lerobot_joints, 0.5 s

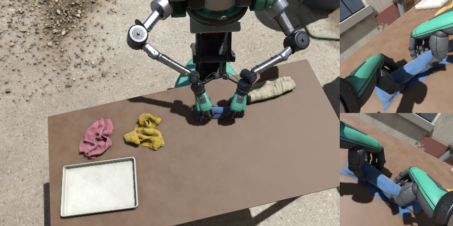R joints 98 42 -114 107 40 -39 88, 537 -48 829, 2 27 -96, 98 17 7, 33, tips 17 16 125, 21 65 126, 4 62 127, -13 58 122, -28 57 109. L joints 57 40 -64 105 36 -59 57, 541 44 829, 2 -24 -97, -98 18 -6, 37, tips 16 -13 124, 21 -66 125, 4 -64 127, -13 -61 122, -28 -59 109. Torso joints 229. Base. Camera 1152 -166 2154, -42 -7 -91, 0 100 -7
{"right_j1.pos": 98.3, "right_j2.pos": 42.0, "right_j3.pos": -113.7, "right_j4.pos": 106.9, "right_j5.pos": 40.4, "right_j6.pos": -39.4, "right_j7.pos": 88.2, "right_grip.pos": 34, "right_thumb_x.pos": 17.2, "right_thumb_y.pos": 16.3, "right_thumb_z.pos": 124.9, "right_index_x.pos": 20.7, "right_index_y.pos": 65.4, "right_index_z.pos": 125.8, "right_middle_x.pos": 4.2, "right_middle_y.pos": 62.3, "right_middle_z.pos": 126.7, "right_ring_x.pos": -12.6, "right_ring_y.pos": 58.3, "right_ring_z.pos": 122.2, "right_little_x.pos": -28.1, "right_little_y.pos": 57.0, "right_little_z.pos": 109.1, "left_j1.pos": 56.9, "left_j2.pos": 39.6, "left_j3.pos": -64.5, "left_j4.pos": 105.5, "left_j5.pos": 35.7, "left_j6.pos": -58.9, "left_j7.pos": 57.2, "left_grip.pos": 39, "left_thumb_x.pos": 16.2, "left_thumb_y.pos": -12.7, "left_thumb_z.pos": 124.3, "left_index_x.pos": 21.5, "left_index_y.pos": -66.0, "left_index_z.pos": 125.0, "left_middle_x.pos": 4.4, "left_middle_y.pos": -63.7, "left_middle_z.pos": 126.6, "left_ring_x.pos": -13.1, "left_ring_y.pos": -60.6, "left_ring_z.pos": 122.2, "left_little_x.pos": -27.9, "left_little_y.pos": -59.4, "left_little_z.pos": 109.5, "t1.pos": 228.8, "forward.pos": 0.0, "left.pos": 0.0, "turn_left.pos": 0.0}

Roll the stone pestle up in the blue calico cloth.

{"right_j1.pos": 84.1, "right_j2.pos": 47.1, "right_j3.pos": -109.4, "right_j4.pos": 115.9, "right_j5.pos": -7.4, "right_j6.pos": -49.4, "right_j7.pos": 108.8, "right_grip.pos": 18, "right_thumb_x.pos": 16.7, "right_thumb_y.pos": 43.2, "right_thumb_z.pos": 119.0, "right_index_x.pos": 20.2, "right_index_y.pos": 52.2, "right_index_z.pos": 121.8, "right_middle_x.pos": 4.6, "right_middle_y.pos": 53.1, "right_middle_z.pos": 123.2, "right_ring_x.pos": -12.5, "right_ring_y.pos": 54.6, "right_ring_z.pos": 121.1, "right_little_x.pos": -28.0, "right_little_y.pos": 57.0, "right_little_z.pos": 109.1, "left_j1.pos": 43.8, "left_j2.pos": 43.5, "left_j3.pos": -64.2, "left_j4.pos": 115.1, "left_j5.pos": -2.4, "left_j6.pos": -49.5, "left_j7.pos": 72.4, "left_grip.pos": 23, "left_thumb_x.pos": 16.9, "left_thumb_y.pos": -38.5, "left_thumb_z.pos": 119.6, "left_index_x.pos": 20.9, "left_index_y.pos": -56.9, "left_index_z.pos": 122.7, "left_middle_x.pos": 4.6, "left_middle_y.pos": -54.5, "left_middle_z.pos": 123.2, "left_ring_x.pos": -12.6, "left_ring_y.pos": -55.8, "left_ring_z.pos": 120.6, "left_little_x.pos": -27.8, "left_little_y.pos": -59.6, "left_little_z.pos": 109.5, "t1.pos": 228.6, "forward.pos": 0.1, "left.pos": 0.0, "turn_left.pos": 0.0}
